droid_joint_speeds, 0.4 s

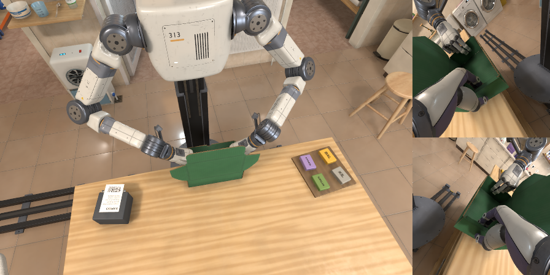R joints 7 42 -50 115 56 -56 -43, 303 -91 850, 1 0 -100, 4 100 0, 8, tips 16 35 123, 24 58 125, 6 58 125, -10 42 61, -21 40 55. L joints 3 45 -41 111 66 -58 -59, 314 139 841, 1 -1 -100, 3 100 -1, 5, tips 15 -34 124, 23 -54 126, 6 -55 124, -10 -43 55, -22 -42 50. Torso joints 846. Base. Camera 804 -64 1762, -56 8 -82, 19 98 -4

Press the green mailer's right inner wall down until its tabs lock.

[0.00, 0.01, 0.01, -0.01, 0.02, 0.00, -0.01, 1.00, 0.002, 0.016, -0.007, -0.003, -0.011, -0.002, 0.001, -0.007, -0.003, -0.002, -0.001, -0.002, 0.000, 0.000, -0.003, 0.00, -0.03, -0.02, -0.07, 0.00, 0.02, -0.05, 1.00, 0.000, 0.000, 0.000, 0.000, 0.000, 0.000, 0.000, 0.000, 0.000, 0.000, 0.000, 0.000, 0.000, 0.000, 0.000, 0.000, 0.000, 0.000, 0.000]
